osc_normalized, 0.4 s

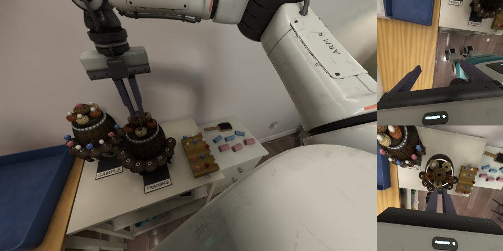R 481 -86 353, -1 0 -100, -26 -96 0, 14. L 208 309 511, 0 0 -100, 0 -100 0, 128. Base. Head -34 45. Camera 137 -45 600, 59 -40 -71, -56 -83 0

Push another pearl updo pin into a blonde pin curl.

[0.031, 0.053, -0.059, 0.000, -0.005, 0.000, 0.99, 0.000, 0.000, 0.000, 0.000, 0.000, 0.000, -1.00, 0.000, 0.000, 0.000, 0.000, 0.000]
